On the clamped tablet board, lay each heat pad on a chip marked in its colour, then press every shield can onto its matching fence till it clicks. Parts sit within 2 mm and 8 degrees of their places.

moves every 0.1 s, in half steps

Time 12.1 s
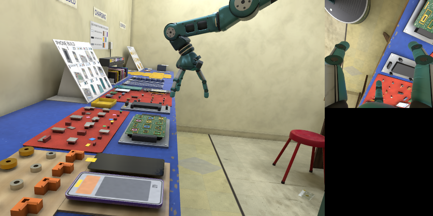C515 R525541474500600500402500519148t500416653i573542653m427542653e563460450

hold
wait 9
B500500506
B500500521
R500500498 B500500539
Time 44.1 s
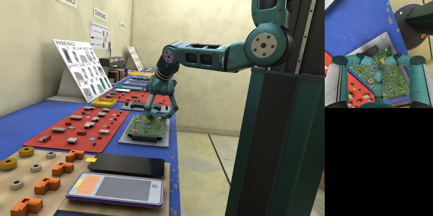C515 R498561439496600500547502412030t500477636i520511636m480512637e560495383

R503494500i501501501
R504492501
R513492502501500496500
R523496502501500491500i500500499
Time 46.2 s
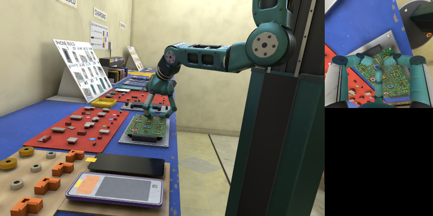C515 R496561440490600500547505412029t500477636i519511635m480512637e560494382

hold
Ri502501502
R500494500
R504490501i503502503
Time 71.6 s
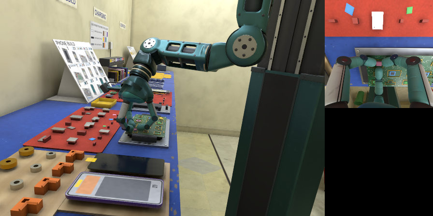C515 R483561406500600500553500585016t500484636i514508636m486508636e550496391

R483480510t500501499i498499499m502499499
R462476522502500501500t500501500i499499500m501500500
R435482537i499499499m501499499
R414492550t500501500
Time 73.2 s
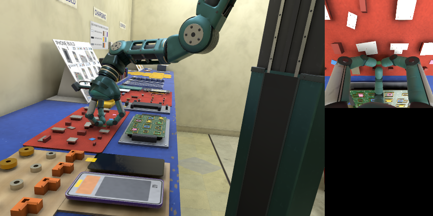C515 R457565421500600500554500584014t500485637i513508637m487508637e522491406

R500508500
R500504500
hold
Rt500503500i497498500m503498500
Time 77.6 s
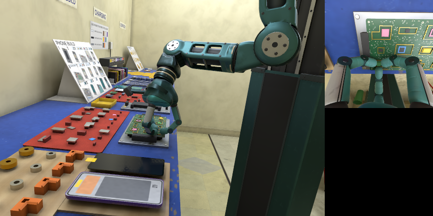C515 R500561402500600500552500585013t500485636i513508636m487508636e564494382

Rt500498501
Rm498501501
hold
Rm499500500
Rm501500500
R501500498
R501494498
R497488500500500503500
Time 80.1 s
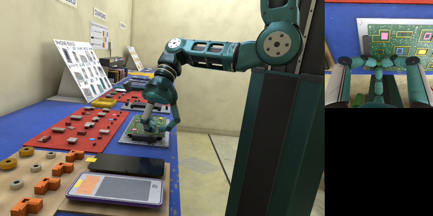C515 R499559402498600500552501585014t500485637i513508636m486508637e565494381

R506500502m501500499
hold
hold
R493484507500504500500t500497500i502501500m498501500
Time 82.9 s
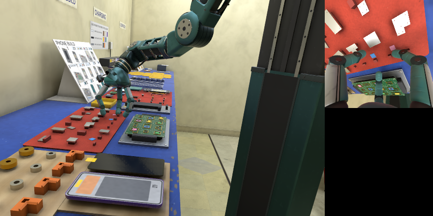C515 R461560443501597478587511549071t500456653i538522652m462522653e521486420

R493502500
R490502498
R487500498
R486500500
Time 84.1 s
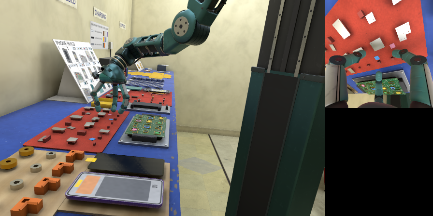C515 R457556443500598478586511549072t500456653i539522653m462522653e518485421

R503484500
hold
R500500500
hold
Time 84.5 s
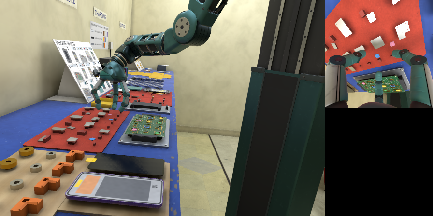C515 R457555443500598478587511549072t500456653i539522653m462522653e519485420

R502500501t500502496i497499496m502499496
R504496505501508498500t500507491i493496489m507496489
R506494512504518498500t500511487i490494485m510494485
R511490520506528495500t500510490i495497495m505497495
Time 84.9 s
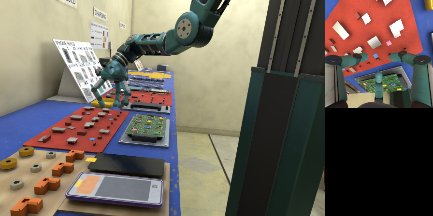C515 R458554445500598480591509541051t500465642i530517640m471517641e520486419

R513488526507538493500t500503499i499500501m500500501
R514490529509542491500t500496503i499500497m500500497
R515492528510542492500t500498499i498499494m502499494
R515494528509542494500t500501495i498499495
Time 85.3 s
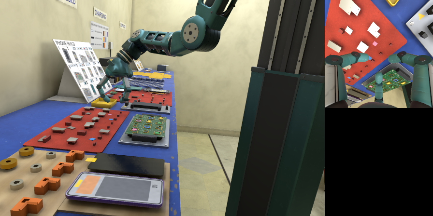C515 R461552452500599486599501511050t500465641i528516637m472516638e525489416

R515500528509542494500t500505494i498499498m502499498
R514504529511542495500t500501500
R515506528510542497500t500499501
R515512528510542497500i498499499m502499499
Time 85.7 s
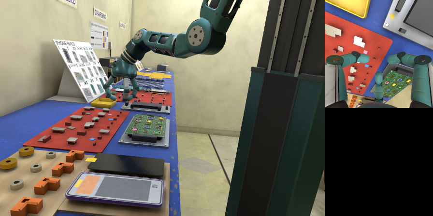C515 R465553458500600492598499479046t500467639i527515637m473515636e528491413

R515522528510540497500t500501499i498499499m502499499
R515530528510540497500i499500500m501500500
R513532526508538499500t500502498i499499500m501499500
R509526519507526500500i501501501m499501501
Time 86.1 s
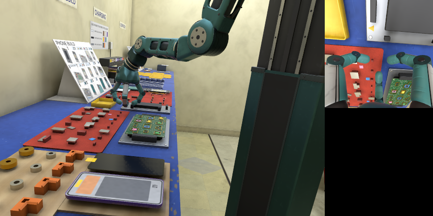C515 R468559464500600498587499451043t500468637i525515636m475515636e529491411

R506516509506516499500t500501499
R503508502
hold
R500500500
hold
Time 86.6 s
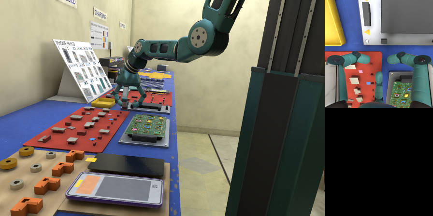C515 R468561465500600500585500447045t500469637i526515637m474515637e530492411

R498498499500498500500t500501500i497498500m503498500
R490490493500490500500t500507500i492496500m508496500
R480482483500478500500t500512500i489494500m511494500
R468480473500462500500t500512500i491495500m509495500
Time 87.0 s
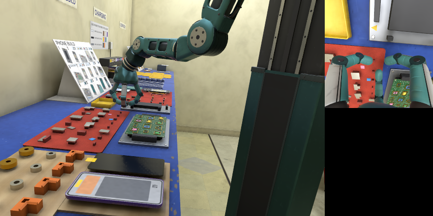C515 R465558463500600500591500458027t500478637i519511637m481511637e529491410

R456486465500450500500t500508500
R453504462500446500500t500501500
R456520465500450500500t500502500
R470522474499464502500t500499499i497498499m503498499
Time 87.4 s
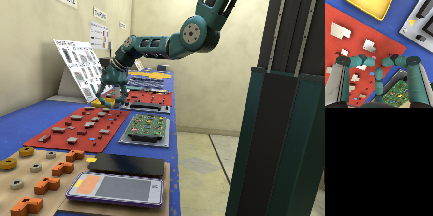C515 R456560455501600501600499495018t500482637i515509637m485509637e524490412

R481516485499480502500t500501500i499500500m501500500
R493508493499492502500t500501500
R498502499
R502500501500500500500
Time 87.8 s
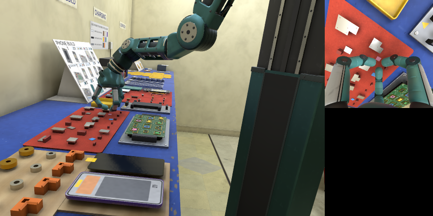C515 R454561454500600500600500501016t500483637i514508637m486508637e522489413

hold
R500502500
R499514502
R500526503
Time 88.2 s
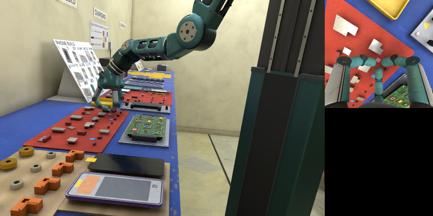C515 R454563454500600500600500501016t500484637i514508637m486508637e521488414

R502524501
R500514500
R500508500
R500504500
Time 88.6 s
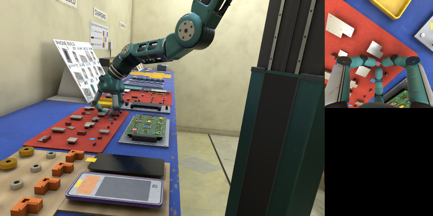C515 R454566454500600500600500501016t500484637i514508637m486508637e520488415

hold
hold
Rt500503500i498499500m502499500
Rt500505500i496497500m504497500
hold
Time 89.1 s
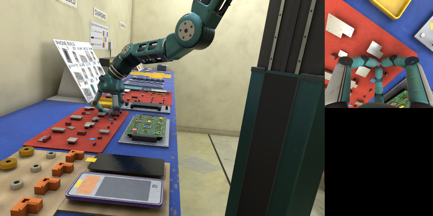C515 R454566454500600500600500501010t500487636i512507637m488507636e520488415

Rt500504500i496497500m504497500
Rt500500499i499499499m501499499
Rt500501498i498499498m502499498
hold
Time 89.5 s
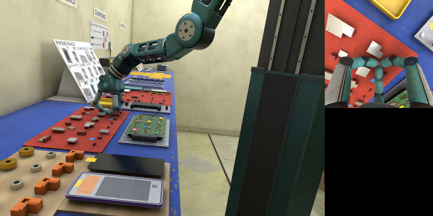C515 R454566454500600500600500501009t500487636i511507637m488507636e520488415

Rt500501499
hold
hold
R500496500
R500488500
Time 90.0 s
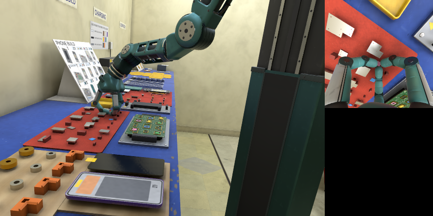C515 R454566454500600500600500501009t500487636i511507636m488507636e521488415

R501480498
R503476495
R511472491
R520470482
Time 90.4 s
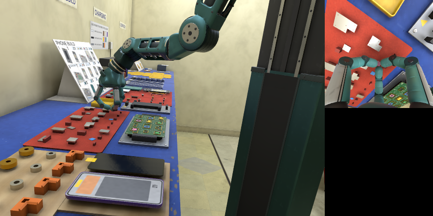C515 R456560453500600501600500501009t500487636i511507636m488507636e523489412

R542472464500502500500
R563476444
R578484430498504499500
R583496426
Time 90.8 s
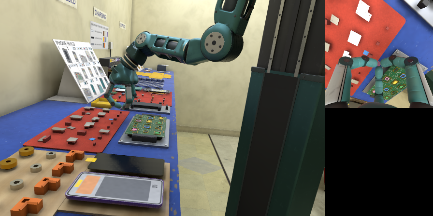C515 R470556440500600500600500499009t500487636i511507636m488507636e537495401

R582506428
R573510434500502500500
R552510454
R531508473500502497500
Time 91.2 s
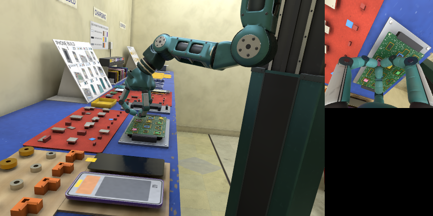C515 R484557428500600500600500497009t500487636i511507636m488507636e554496388

R514504488
hold
hold
R498510503
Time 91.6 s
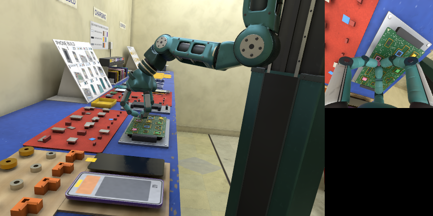C515 R485558427501600500600499497009t500487636i511507636m488507636e555495387

R497518505
R497518505
R499512502
hold
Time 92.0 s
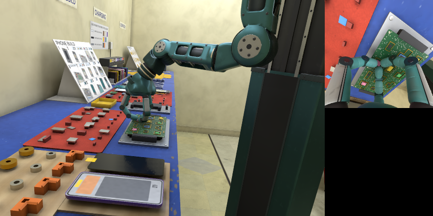C515 R484561428501600500600499497009t500487636i511507636m488507636e554496388

Rt500501500
Rt500501500i499500500m501500500
Rt500499500i501500500m499500500
Rt500498500i501501500m499501500
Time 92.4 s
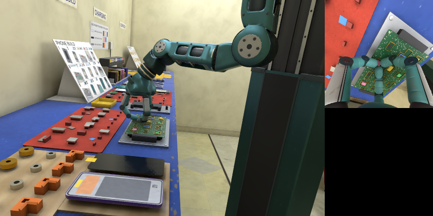C515 R484561428501600500600499497010t500487636i512507636m488507636e554496388

Rt500497500i502501500m498501500
Ri503501500m498501500
Rm498501500
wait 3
R500494500
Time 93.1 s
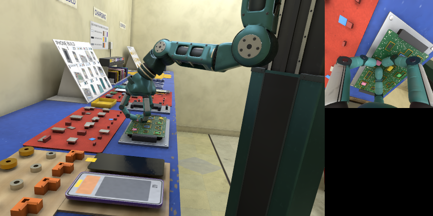C515 R484561428501600500600499497015t500484636i514508636m486508636e554496388

R497486500t500497500i502501500m498501500
R490478503500500497500t500491500i507504500m493504500
R481472509500500493500t500486500i511507500m489507500
R463468518500500486500t500484503i515508504m485509504
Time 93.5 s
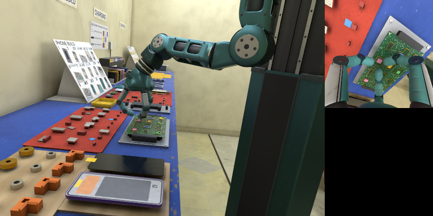C515 R482557429503600500600497497030t500476636i520511636m480511636e552496390

R448470525499500480500t500485509i516509512m484509512
R443490529499500477500t500485515i511506513m489506513
R448510525498500479500i509505511m491505511
R461512517499500484500
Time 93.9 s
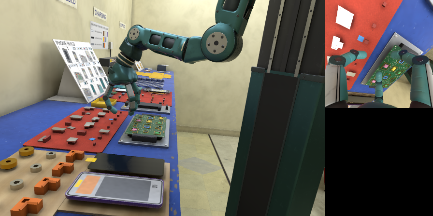C515 R471554434519598499598481497068t500457651i536521650m464521650e535494400

R479504509501500491500t500499502
R493500503
hold
R500500500
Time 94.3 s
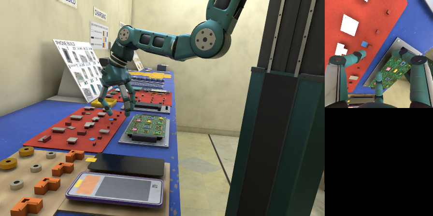C515 R469555435523597500597477497072t500456653i539522652m462522652e530493402

hold
R499502502
R499512502
R500520500
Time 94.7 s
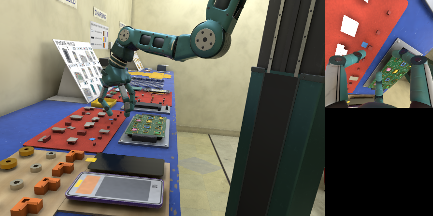C515 R468556436523597500597477497072t500456653i538522652m462522652e530493403

R500520500
R498516499
R500510500
R500506503
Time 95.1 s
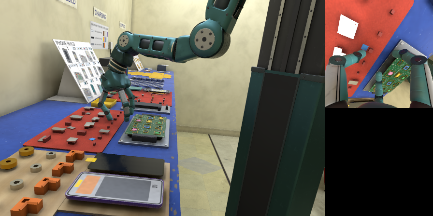C515 R468559436523597500597477497072t500456653i538522652m462522652e530493403

R501502508
R501502516t500499500
R502502518
R501502520
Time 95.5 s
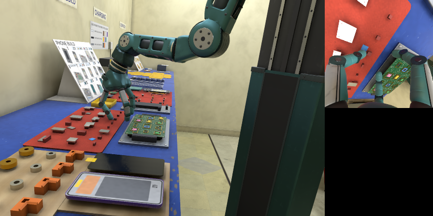C515 R468560438522598500597478497071t500457652i538522652m462522652e529493404

R501500520
R500500517t500498500
R500500510
hold
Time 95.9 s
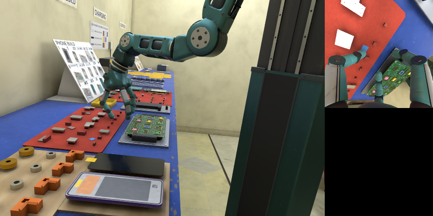C515 R469560442522597500597478497072t500456652i538522652m462522652e528492405

R500494500t500499501
R500486497
R499478494
R499476494t500501499
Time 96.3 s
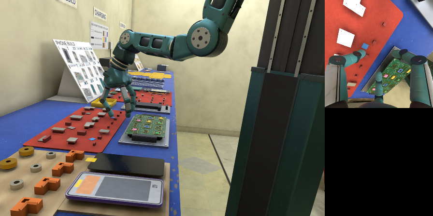C515 R469557441522597500597478497073t500455653i538522652m462522652e528492405

R500484497t500501499
hold
hold
R500500500
R500500500500498500500t500503496i497498496m503498496
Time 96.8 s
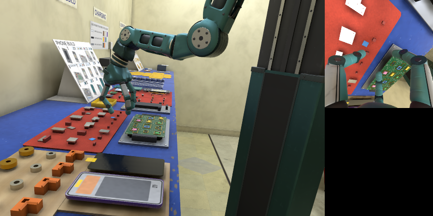C515 R469555441522597500597478497072t500456652i538522652m462522652e528492405

R497498500497492500500t500508491i492496489m508496489
R493496503495484504500t500511487i490494485m510494485
R489494505494474508500t500511488i491495488m509495488
R489492505494464508500t500509493i491495494m509495494
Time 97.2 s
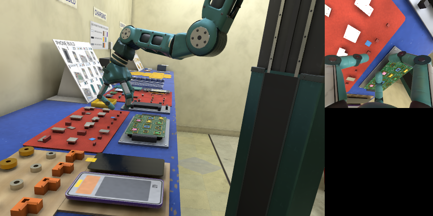C515 R467554441520598500598481509048t500467639i528516638m472516638e528492406

R488490506494460508500i491495498m509495498
R485490507493462510500i490494500m510494500
R485494507493462510500t500502500i496497500m504498500
R487500505494460508500t500505500i496497500m504498500
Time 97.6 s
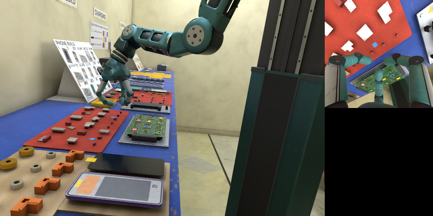C515 R464552443513599500591488539029t500473637i518510637m482510637e525491410

R488506506494460508500t500506500
R487514505496460509500
R485520507498462510500t500505500
R488524506499462509500t500500499i499499499m501499499
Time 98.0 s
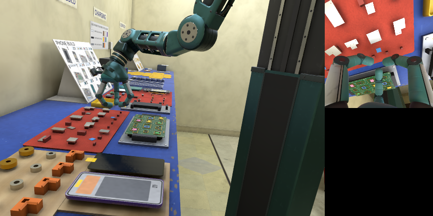C515 R461555444506600500576496565022t500479637i516509637m484509636e522488414

R488526506499462509500t500500499i498499499m502499499
R487528505498466506500t500500499i499500500m501500500
R492522504499476504500t500502500i499499500m501499500
R496512502500486503500t500502500
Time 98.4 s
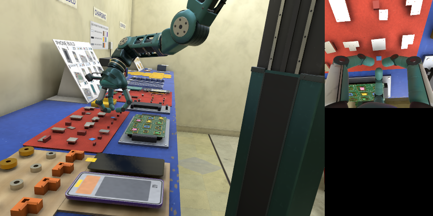C515 R458561445501600500558499581020t500480636i515508636m485509636e517485419

Rt500502501i501500501m500500501
hold
Ri501501500
hold
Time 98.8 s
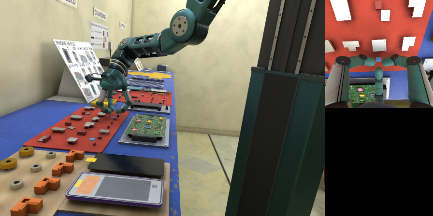C515 R458561445501600500556499583019t500482637i515509637m485509637e516485419

R500502500
R498514499
R498526499
R498524499
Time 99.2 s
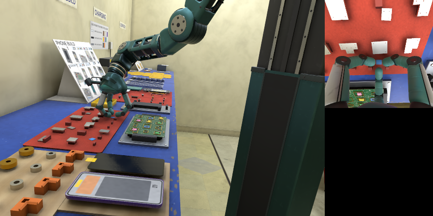C515 R458565445501600500556499583019t500482637i515509636m485509637e515484420

R499514502
R500508500
hold
hold
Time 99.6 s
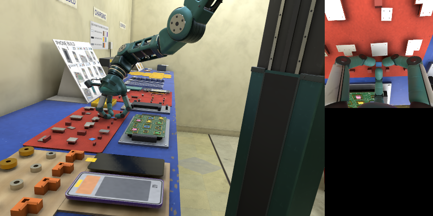C515 R458566445500600500556499583019t500482637i515509636m485509637e514483420

Rt500503500i498499501m503498500
Rt500505500i496498500m505497500
R500502500t500505500
Rt500505500i495497500m505497500
Rt500500499i499499499m501499499
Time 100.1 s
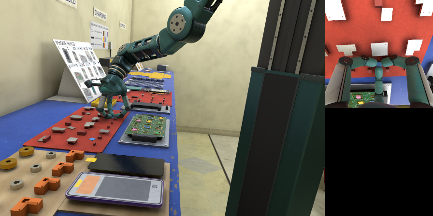C515 R458566445500600500556500583012t500486637i513507637m488507637e514483420

Rt500501498i498499498m502499498
hold
Rt500501499
hold
hold
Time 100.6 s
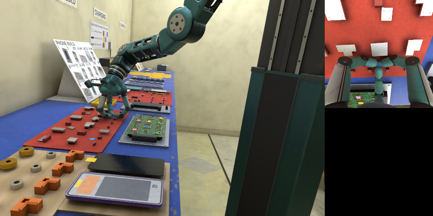C515 R458566445501600500556499583012t500486636i513508636m488507636e514483420

R500496500
R500488500
R501480498
R506476499
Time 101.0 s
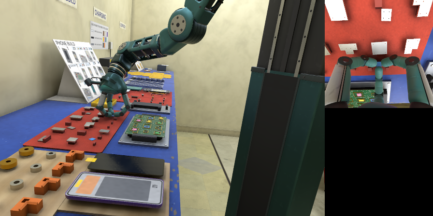C515 R458564445501600500556499583012t500486636i513508636m488507636e516484419

R512474496
R523474494
R547472492500498500500
R572472484
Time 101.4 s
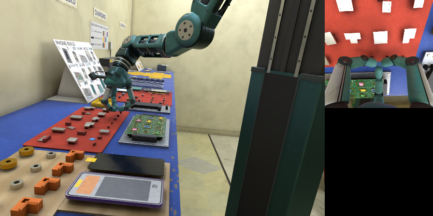C515 R464558444500600500556499583012t500486636i513508636m488507636e522488415

R590482480500496500500
R600496480
R600506480498496499500
R590510480
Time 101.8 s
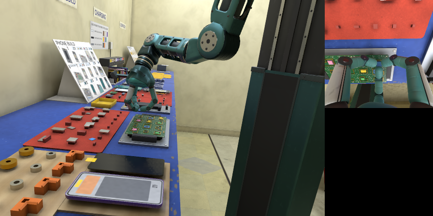C515 R484556439500600500554500584012t500486636i513508636m488507636e537494405

R564510486
R537506492501498498500
R517504497
R506502499
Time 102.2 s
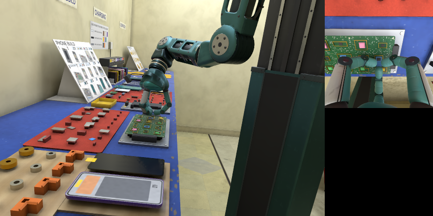C515 R494557437500600500553500585012t500486636i513508636m488507636e543495399

hold
hold
R494510501
R490518500
